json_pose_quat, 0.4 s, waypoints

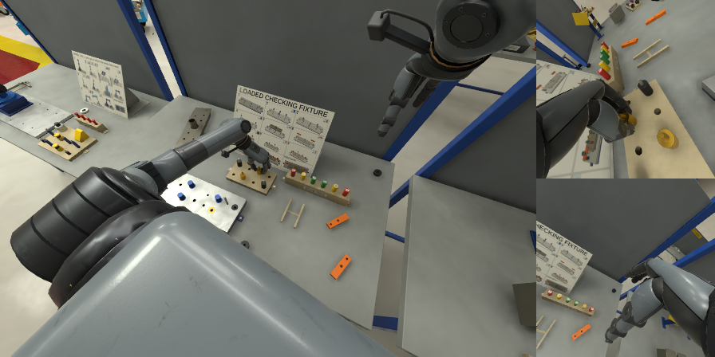R 505 12 487, 0 0 -100, 100 0 0, 96, tips 17 -13 122, 29 106 123, 6 107 125, -18 107 121. L 500 348 45, 0 1 -100, -32 95 1, 14, tips 17 -31 123, 25 -64 125, 6 -61 124, -13 -41 65. Base. Camera 109 39 728, 46 31 -83, 56 -83 0
{"right": {"position": [0.505, 0.012, 0.487], "rotation": [0.000, -0.707, -0.707, 0.000], "gripper": 0.096, "thumb": [0.017, -0.013, 0.122], "index": [0.029, 0.106, 0.123], "middle": [0.006, 0.107, 0.125], "ring": [-0.018, 0.107, 0.121]}, "left": {"position": [0.500, 0.348, 0.045], "rotation": [0.000, -0.163, 0.987, 0.003], "gripper": 0.014, "thumb": [0.017, -0.031, 0.123], "index": [0.025, -0.064, 0.125], "middle": [0.006, -0.061, 0.124], "ring": [-0.013, -0.041, 0.065]}, "base": [0.000, 0.000, 0.000]}

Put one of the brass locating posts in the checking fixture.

{"left": {"position": [0.498, 0.349, 0.076], "rotation": [0.000, -0.161, 0.987, 0.003], "gripper": 0.000, "thumb": [0.018, -0.042, 0.120], "index": [0.025, -0.058, 0.123], "middle": [0.006, -0.056, 0.123], "ring": [-0.013, -0.041, 0.061]}}
